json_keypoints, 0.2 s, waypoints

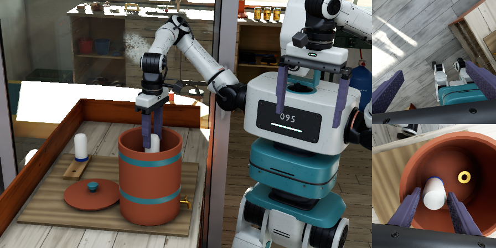R 325 -378 248, 0 0 -100, 99 10 0, 56. L 416 146 501, 0 0 -100, 0 -100 0, 128. Base. Camera 1486 490 945, -77 -49 -40, -55 84 3
{"right": {"points": [325.7, -377.8, 368.0, 287.4, -381.8, 248.2, 362.9, -374.0, 247.8]}, "left": {"points": [415.5, 145.7, 621.2, 415.6, 71.6, 501.3, 415.4, 219.6, 501.1]}, "base": [0.0, 0.0, 0.000]}

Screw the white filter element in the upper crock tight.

{"right": {"points": [325.8, -377.7, 368.2, 293.4, -398.3, 248.4, 357.4, -357.7, 248.0]}, "left": {"points": [415.6, 145.7, 621.2, 415.7, 71.5, 501.3, 415.5, 219.5, 501.1]}, "base": [0.1, 0.0, 0.000]}
